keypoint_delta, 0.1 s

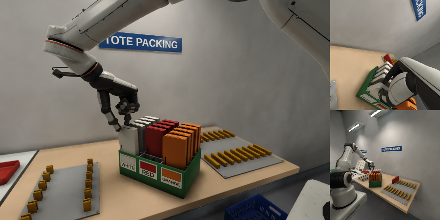R -151 193 556, 19 98 -3, 52 -7 85, 7, tips 21 46 176, 22 88 177, 9 61 103, -14 57 92, -30 55 83. Base. Camera 395, 0 24 97, 100 -2 0

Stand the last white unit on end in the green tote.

R502495503498500496502500503t500497501i500501500m500500502r500500502l500500502 B500500500
